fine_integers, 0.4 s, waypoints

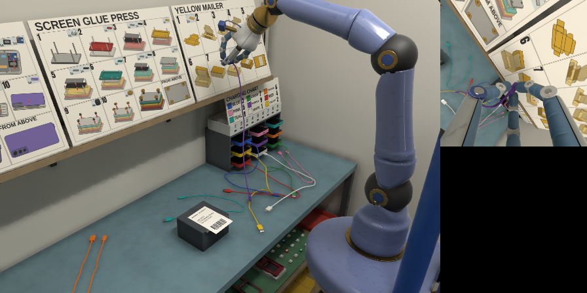R 599 11 496, 70 0 -72, 37 -86 35, 11, tips 0 -13 146, 11 6 144, -12 7 147. Base. Camera -132 875 759, 59 -67 -45, -75 -66 0
59915,1097,49599,26439,7293,10735,1079,0,-1343,14613,1070,645,14396,-1250,688,14678,0,0,0

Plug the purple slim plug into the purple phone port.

54741,-2102,44599,27178,7489,9400,0,100,-648,14318,657,334,14182,-217,-121,14052,14,-19,-1
